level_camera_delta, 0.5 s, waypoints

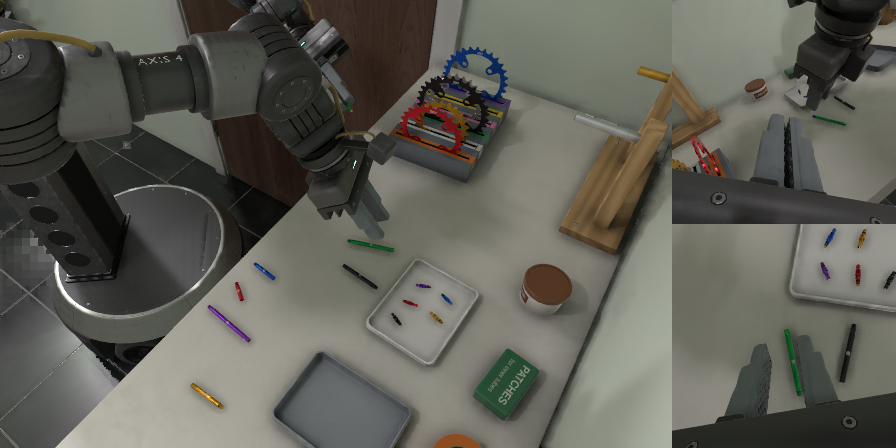R 41 538 438, 48 87 -14, -27 0 -96, 24. L -4 455 606, 49 17 -86, -78 53 -34, 3. Camera 594, -2 78 63, 100 3 0

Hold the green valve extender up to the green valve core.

R504515495500500500500 L500500500508503488497
